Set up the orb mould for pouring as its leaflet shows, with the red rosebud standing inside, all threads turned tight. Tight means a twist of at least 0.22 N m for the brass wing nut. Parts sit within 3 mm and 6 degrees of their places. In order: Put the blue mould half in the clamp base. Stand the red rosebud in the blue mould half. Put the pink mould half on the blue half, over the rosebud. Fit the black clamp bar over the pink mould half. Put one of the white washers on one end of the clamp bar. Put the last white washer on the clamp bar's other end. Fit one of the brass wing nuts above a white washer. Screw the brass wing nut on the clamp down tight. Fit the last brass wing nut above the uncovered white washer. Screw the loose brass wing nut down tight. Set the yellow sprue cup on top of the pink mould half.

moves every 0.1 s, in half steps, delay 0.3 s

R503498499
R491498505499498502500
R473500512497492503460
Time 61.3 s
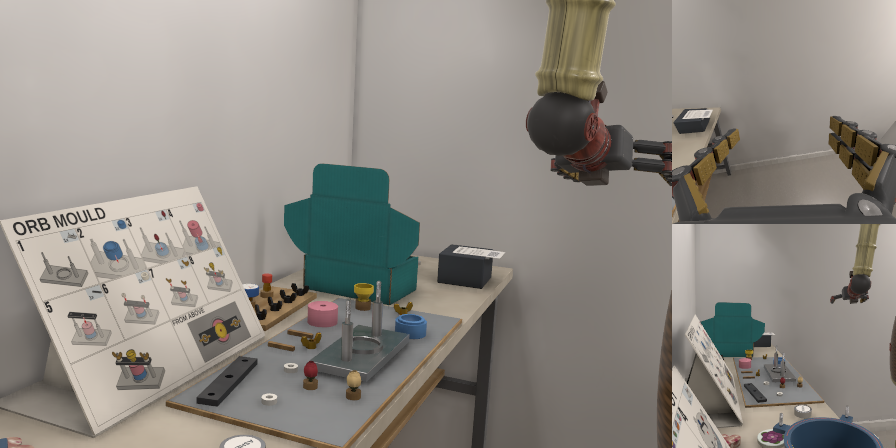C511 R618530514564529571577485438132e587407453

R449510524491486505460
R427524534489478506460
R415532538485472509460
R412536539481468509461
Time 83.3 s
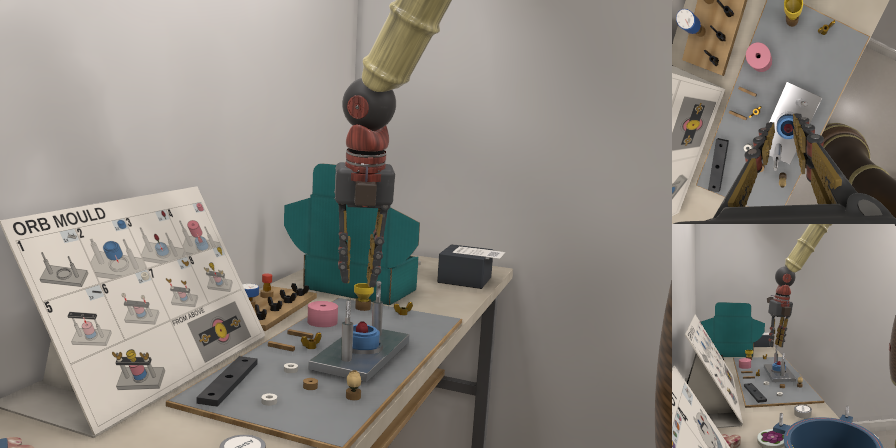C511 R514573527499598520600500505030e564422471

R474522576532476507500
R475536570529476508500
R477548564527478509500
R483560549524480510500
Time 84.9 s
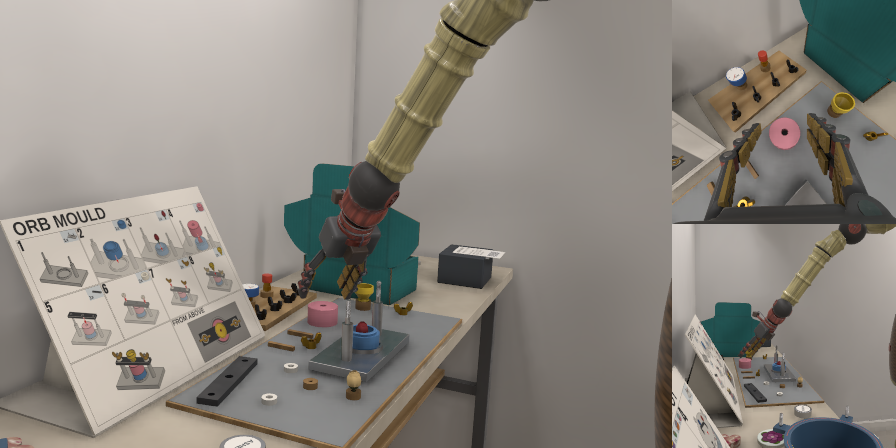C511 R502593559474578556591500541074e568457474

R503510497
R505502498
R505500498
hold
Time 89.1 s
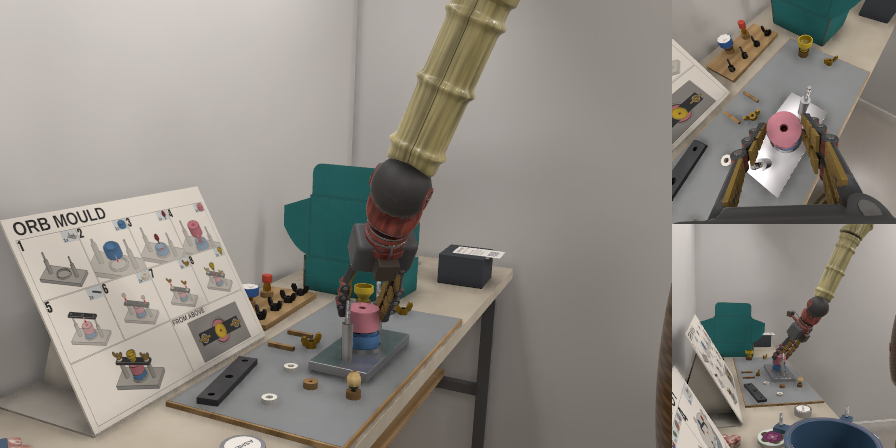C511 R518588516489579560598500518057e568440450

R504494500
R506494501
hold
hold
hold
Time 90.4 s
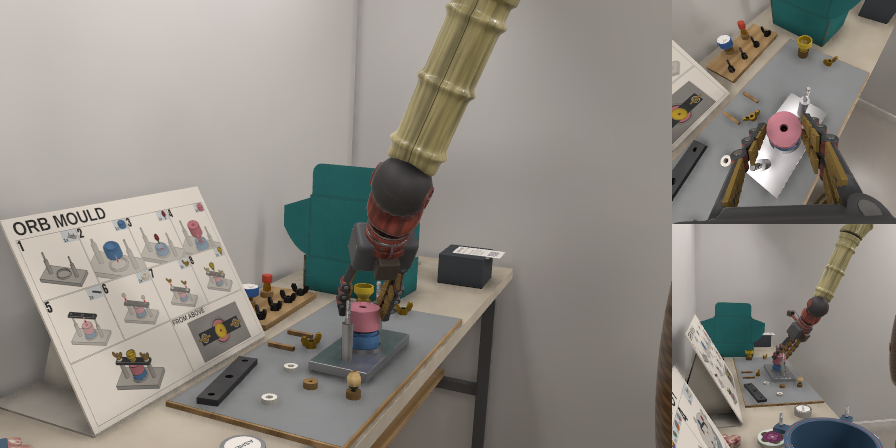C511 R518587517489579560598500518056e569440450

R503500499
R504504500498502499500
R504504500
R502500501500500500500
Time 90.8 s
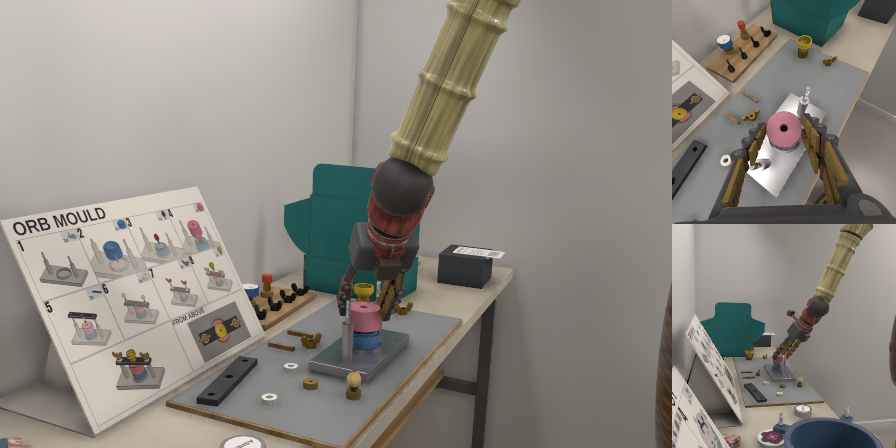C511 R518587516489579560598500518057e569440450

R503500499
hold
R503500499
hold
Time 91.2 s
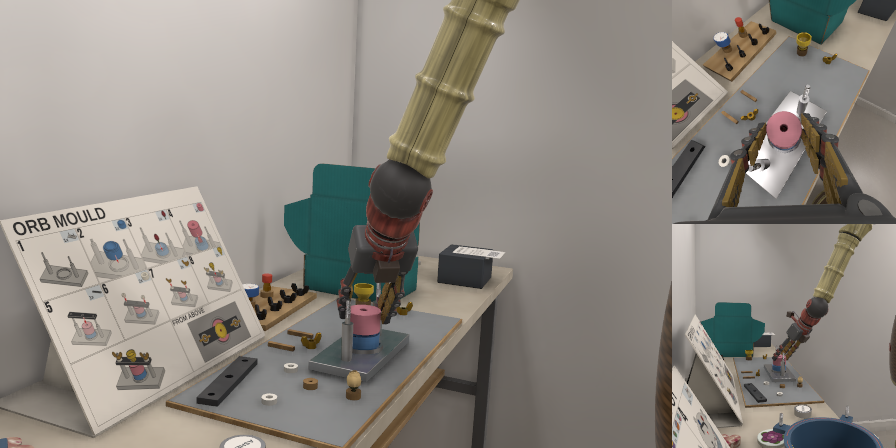C511 R518589517490579560598500517056e568441450

R504502500
R504500500
R504500500
R503500499
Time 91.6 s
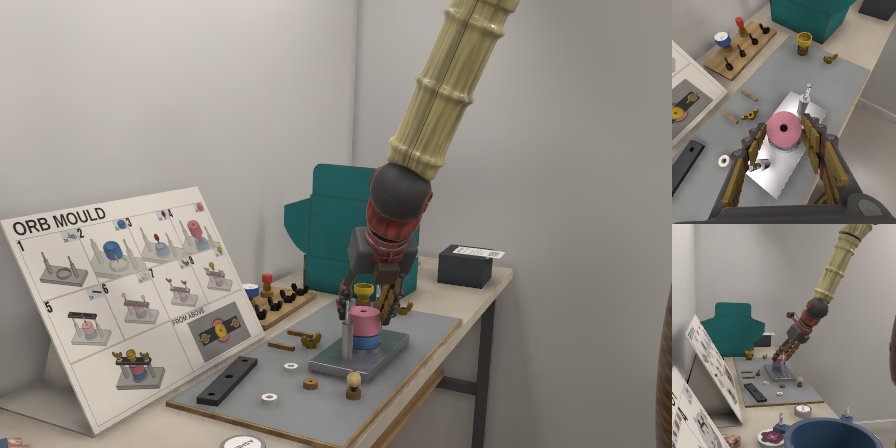C511 R518589517489579560598500517057e568441450

hold
hold
R503496499
hold
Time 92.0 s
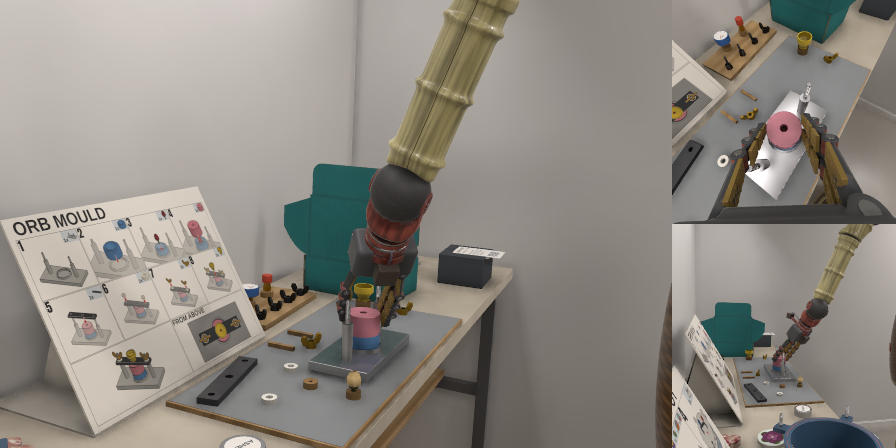C511 R518590517490579560598500517057e568442450

hold
hold
hold
R503496499500500500508
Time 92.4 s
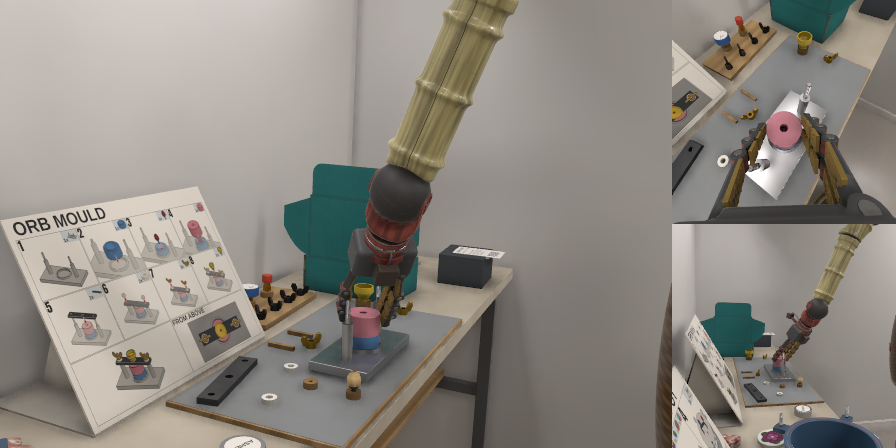C511 R518590517490579560598500517057e568442450

hold
hold
hold
hold
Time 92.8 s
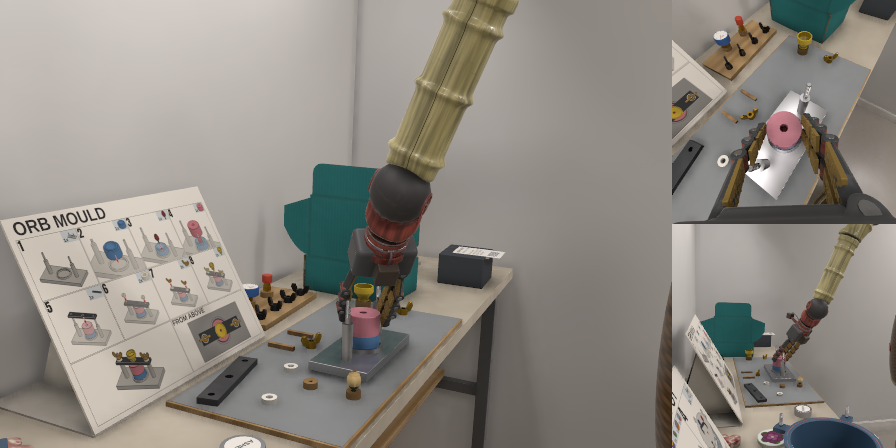C511 R518590516490579560598500517057e568442450

hold
hold
hold
R504478500
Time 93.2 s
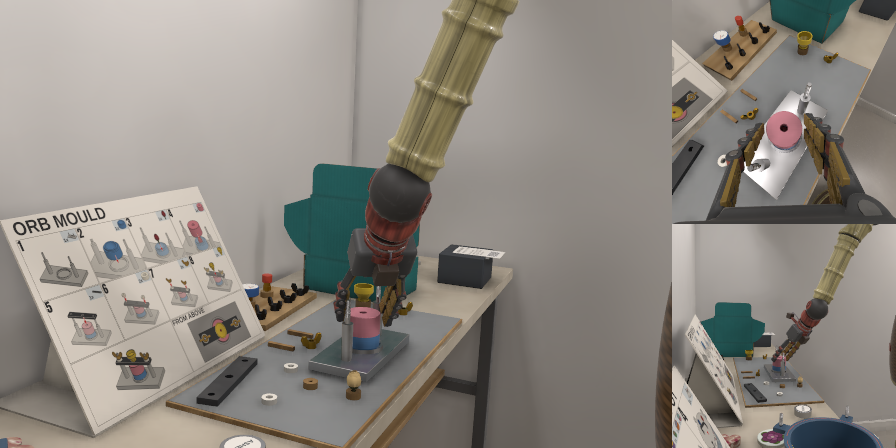C511 R518590516490579560598500517065e568441450

R503458499497502501500
R492430494491506501500
R478420486486510498481
R452428475480514496500
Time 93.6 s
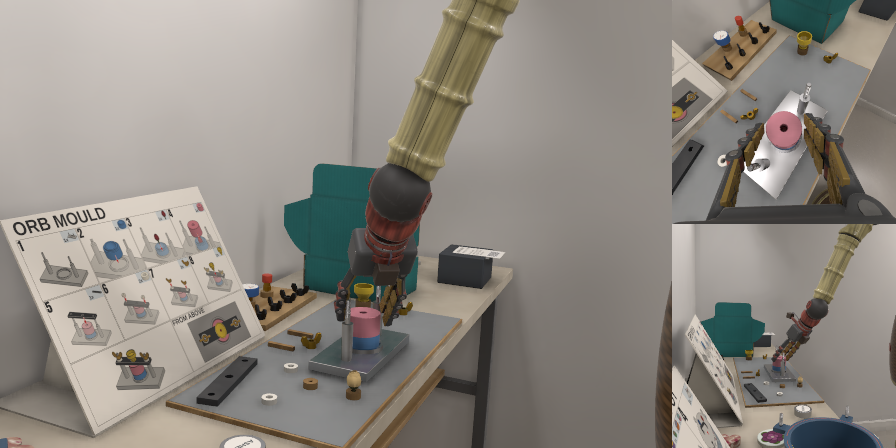C511 R518589516490579560598500517065e568440450

R433452463476516496500
R416478453473518497500
R409498448470518498500
R407514448467520501500
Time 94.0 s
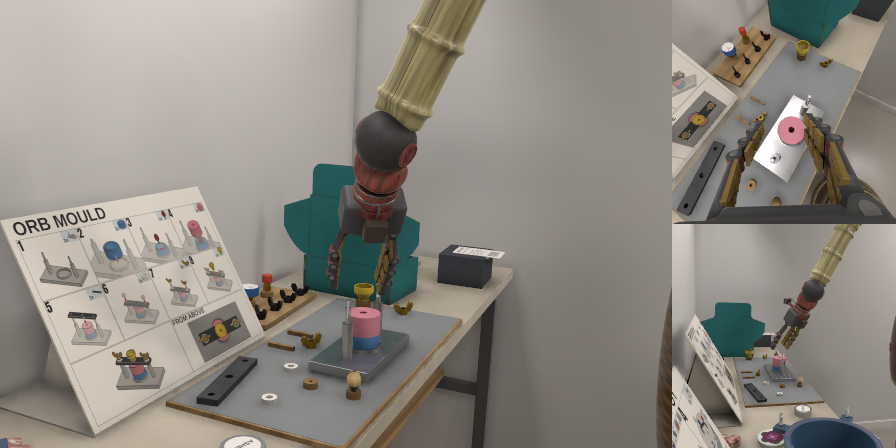C511 R511573513495586551600500509065e563424450

R407524448466520503500
R413536448468520504500
R415544449470518505500
R420556453471518507500
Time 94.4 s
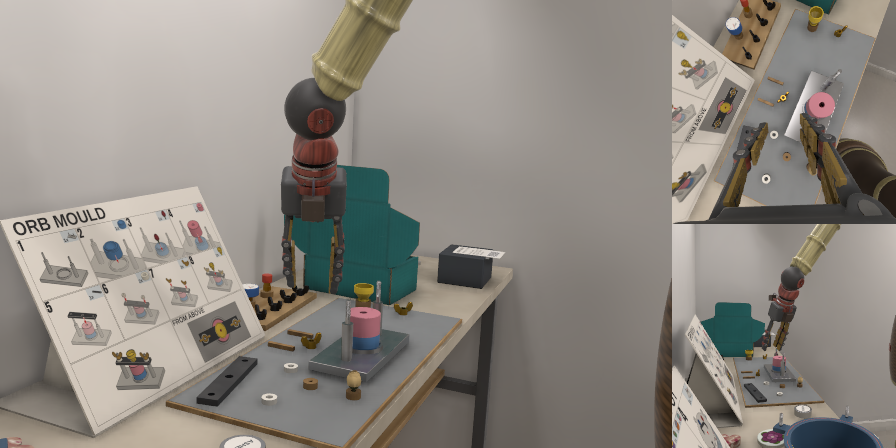C511 R492574502502595532600500495046e551429451

R428564459473516508500
R448570469478514506500
R467566480482510506500
R488552488489506506500
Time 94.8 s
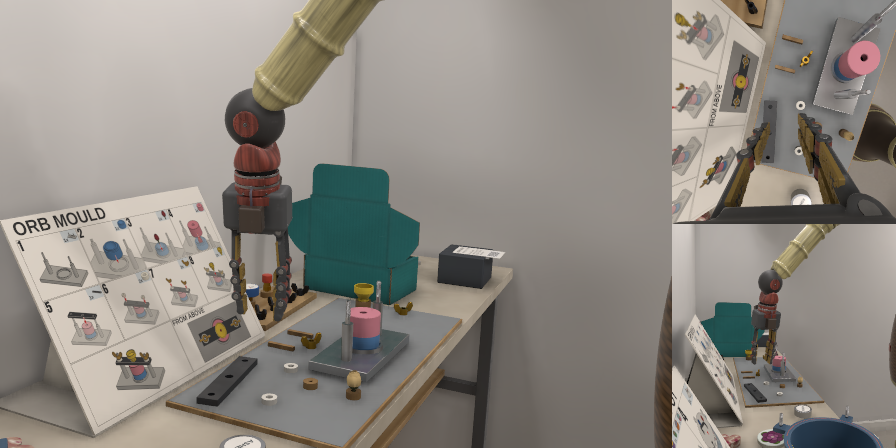C511 R473584493503599511598500481046e542445453

R498534495494504504500
R503514499
hold
hold
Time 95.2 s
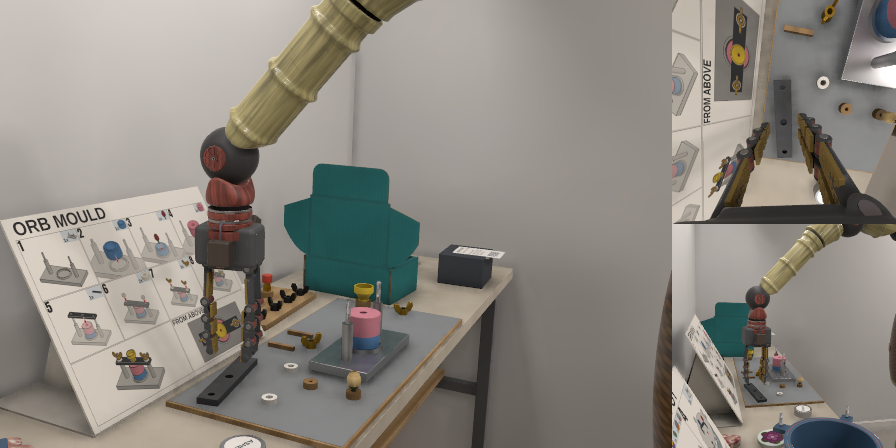C511 R467596489501600501597499475046e539456455

hold
R501508494
R499518491
R501524492
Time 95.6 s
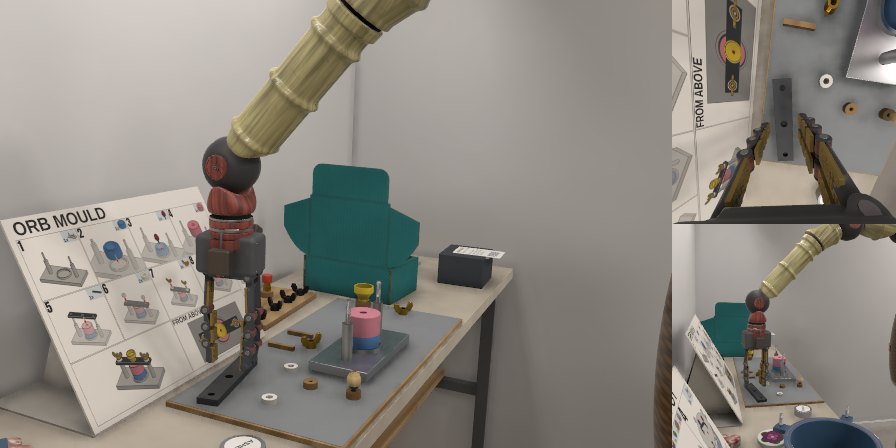C511 R467598489500600500597500474046e538458456

R503522497
R504516500
R504508502501500503500
R503502499
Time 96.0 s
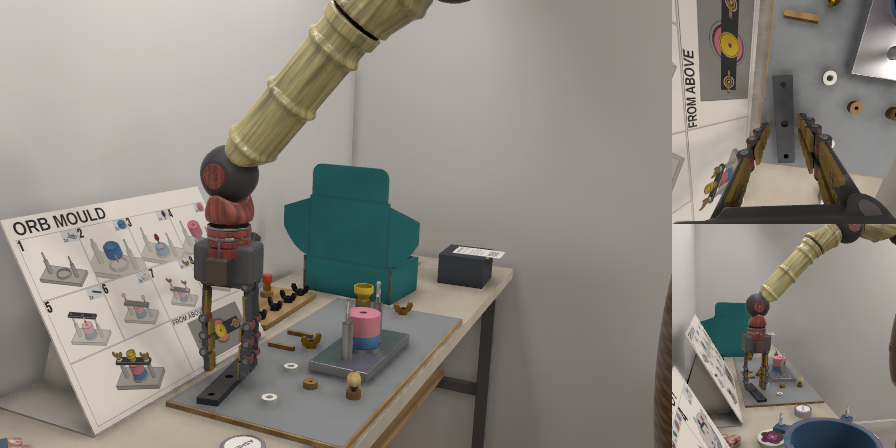C511 R466603488500600500597500474046e537462455

hold
R503496499
R503496499500500500478
hold
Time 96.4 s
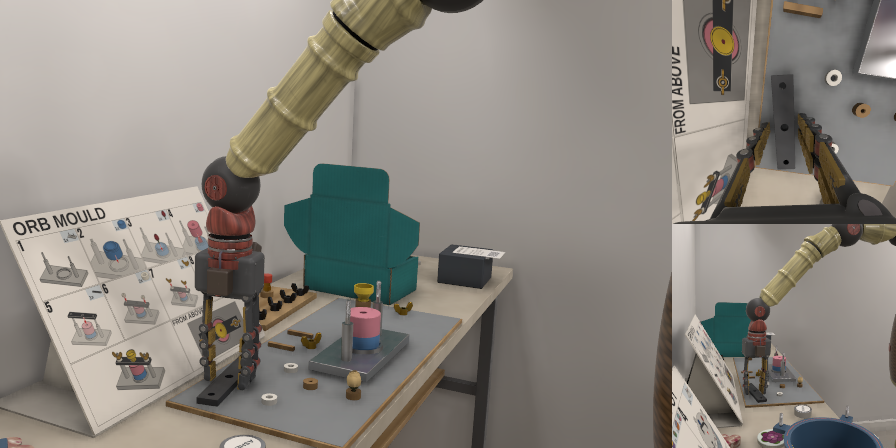C511 R466605488499600500597501474046e537463455

hold
hold
hold
hold
hold
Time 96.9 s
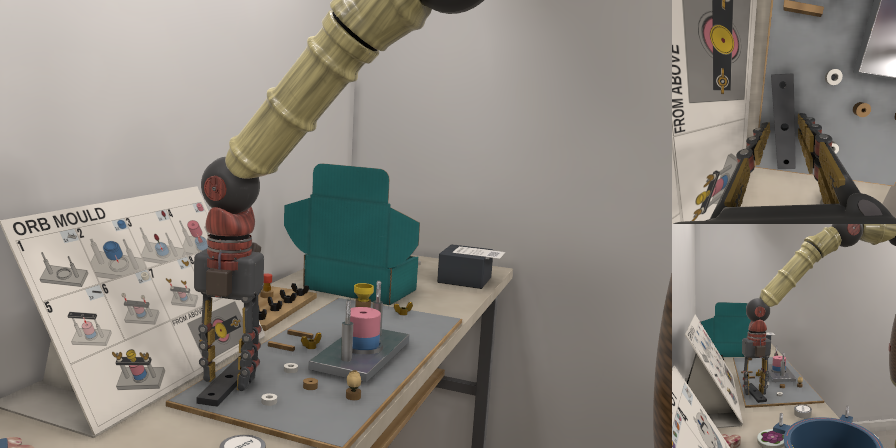C511 R466605488500600500597500474045e537463455

hold
hold
hold
hold
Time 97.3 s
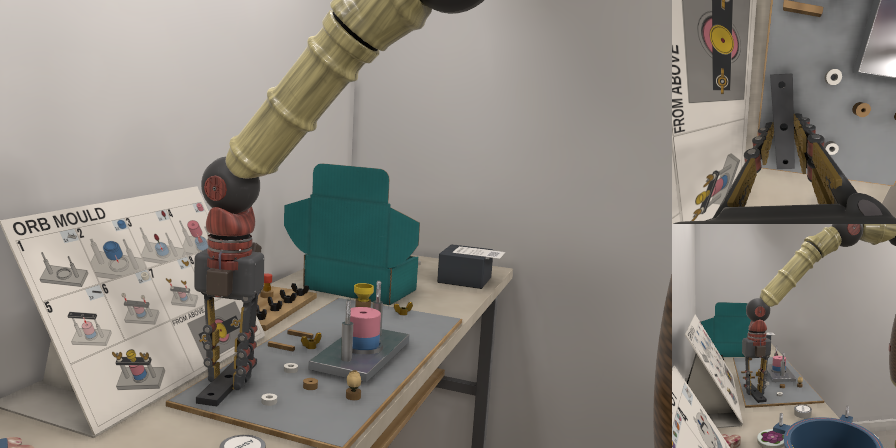C511 R466605488500600500597500474032e537463455

hold
R506478502
R511458505500502500500
R523432512500504500500
R542420520498506499500
R557418531500506500500
